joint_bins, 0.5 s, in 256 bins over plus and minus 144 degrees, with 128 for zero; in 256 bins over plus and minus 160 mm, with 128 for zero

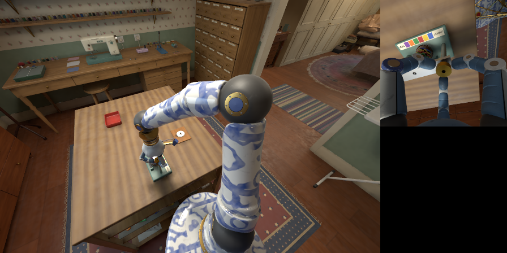R joints 25 23 63 119 -26 53 -93, 392 174 138, 0 0 -100, -82 57 0, 31, tips 0 -23 132, 20 11 132, -20 12 132. Torso joints 510. Base. Camera 18 129 720, 67 -19 -72, -28 -96 0

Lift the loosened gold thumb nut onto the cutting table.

118 123 114 128 136 126 176 57 128 127 129 128 128 128 128 128 128 128 128 128 128
